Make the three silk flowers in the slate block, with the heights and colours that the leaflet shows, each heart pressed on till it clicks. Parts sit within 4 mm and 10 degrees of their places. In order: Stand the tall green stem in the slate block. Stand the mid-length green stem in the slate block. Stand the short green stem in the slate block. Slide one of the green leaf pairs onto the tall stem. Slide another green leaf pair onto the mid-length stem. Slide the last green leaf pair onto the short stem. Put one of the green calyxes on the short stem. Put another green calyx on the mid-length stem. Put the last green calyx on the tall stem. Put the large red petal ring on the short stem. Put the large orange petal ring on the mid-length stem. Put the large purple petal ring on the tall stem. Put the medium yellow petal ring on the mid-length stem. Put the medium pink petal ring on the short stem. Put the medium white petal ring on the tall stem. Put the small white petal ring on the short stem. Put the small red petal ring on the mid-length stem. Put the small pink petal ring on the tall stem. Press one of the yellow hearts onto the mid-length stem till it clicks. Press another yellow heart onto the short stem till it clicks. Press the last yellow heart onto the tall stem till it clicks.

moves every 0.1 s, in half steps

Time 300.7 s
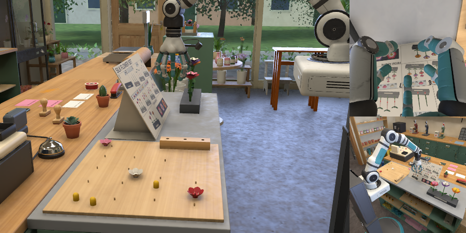C516 R498568615500600501407500463067t500458647i540487647m525534646r476534647l460487647e579448589

R475524379499472502500
R475526379498470499500
R475526379498470499500
R475526379499472502500
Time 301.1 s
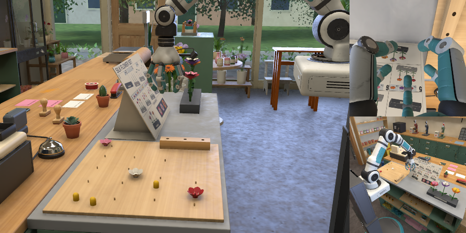C516 R492574588501600501418501443067t500458647i540487647m525534646r476534647l460487647e574450579

R475526379499472502500
R475526379499472502500
R475528379497472500500
R473530380497474500500
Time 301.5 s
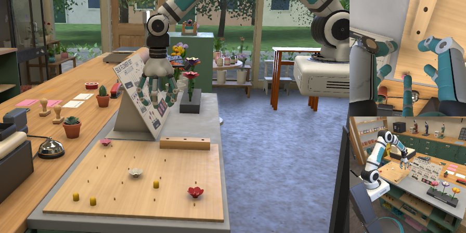C516 R486580562500600500431501427067t500458647i540487647m525534646r476534647l460487647e568455568

R475530382499476502500
R475530382499476502500
R475530382499476502500
R475532382499478502500
